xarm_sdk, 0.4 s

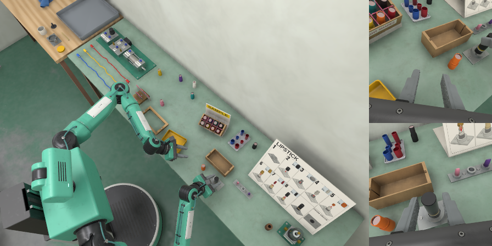R 668 -165 77, 80 13 -59, 15 -99 -1, 40. L 589 35 102, 72 -29 -63, -38 -93 0, 36. Base. Camera 443 -468 1490, 14 43 -89, 90 -43 -7
right.set_servo_cartesian([667.7, -164.9, 77.1, -178.7, -54.0, 7.4])
right.set_gripper_position(306)
left.set_servo_cartesian([588.7, 35.3, 102.4, -179.9, -50.7, -22.4])
left.set_gripper_position(281)
base.move(0.0, 0.0, 0.0)

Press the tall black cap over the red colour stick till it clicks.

right.set_servo_cartesian([644.4, -168.1, 108.1, -178.8, -54.0, 7.5])
left.set_servo_cartesian([588.6, 35.3, 102.2, -179.9, -50.7, -22.4])
base.move(0.0, 0.1, 0.0)
